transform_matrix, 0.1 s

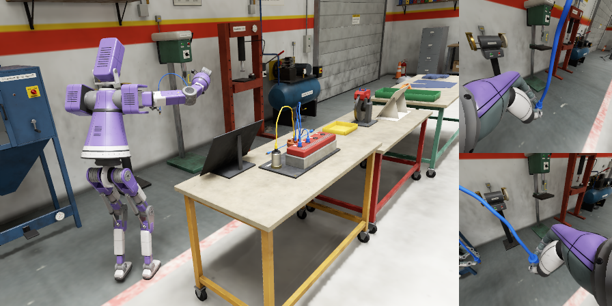R 545 -357 374, -13 57 -81, 98 19 -3, 8, tips 14 31 124, 15 62 125, 7 45 63, -10 38 58. L 501 -101 263, 38 -48 -79, -84 -54 -8, 3, tips 15 -34 124, 16 -57 125, 7 -45 63, -10 -38 58. Base. Camera -1730 -1153 791, 91 22 -35, 21 -98 -7
right matrix: -0.136 0.982 -0.131 0.545 0.797 0.187 0.574 -0.357 0.589 -0.027 -0.808 0.374; gripper: 0.008; thumb: 0.014 0.031 0.124; index: 0.015 0.062 0.125; middle: 0.007 0.045 0.063; ring: -0.010 0.038 0.058
left matrix: 0.384 -0.841 0.382 0.501 -0.697 -0.535 -0.477 -0.101 0.605 -0.083 -0.792 0.263; gripper: 0.003; thumb: 0.015 -0.034 0.124; index: 0.016 -0.057 0.125; middle: 0.007 -0.045 0.063; ring: -0.010 -0.038 0.058
base: 0.000 0.000 0.000

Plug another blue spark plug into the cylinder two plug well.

right matrix: -0.135 0.982 -0.133 0.547 0.797 0.187 0.574 -0.357 0.589 -0.028 -0.808 0.373; gripper: 0.000; thumb: 0.015 0.040 0.122; index: 0.016 0.054 0.122
left matrix: 0.385 -0.840 0.381 0.502 -0.697 -0.536 -0.476 -0.101 0.605 -0.082 -0.792 0.262; gripper: 0.000; thumb: 0.017 -0.053 0.116; index: 0.019 -0.037 0.117
